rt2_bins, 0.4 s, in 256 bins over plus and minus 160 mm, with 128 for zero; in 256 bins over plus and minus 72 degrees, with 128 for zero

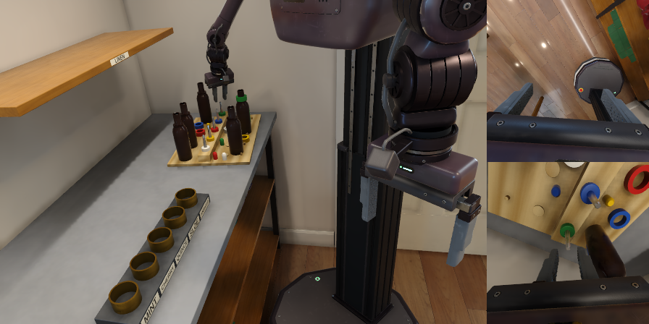R -81 -724 117, -8 -30 -95, 97 -24 0, 30. L 335 365 297, 0 0 -100, 0 -100 0, 110. Base. Camera 708 554 637, -49 -72 -49, -79 61 -11

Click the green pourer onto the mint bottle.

0 129 128 95 128 128 128 186 128 128 128 128 128 128 0 128 128 128
